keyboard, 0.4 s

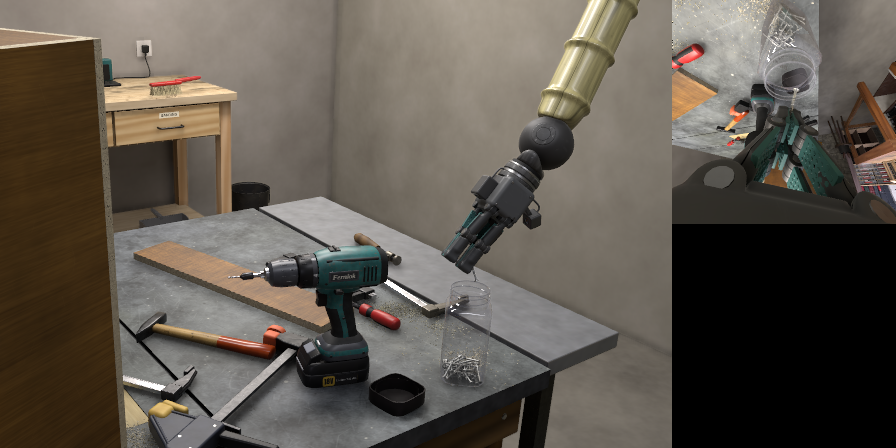R 219 451 1141, -58 77 -27, 14 -23 -96, 1. Camera 1551, 1 33 94, 100 -4 0

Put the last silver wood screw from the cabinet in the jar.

> f4 x1
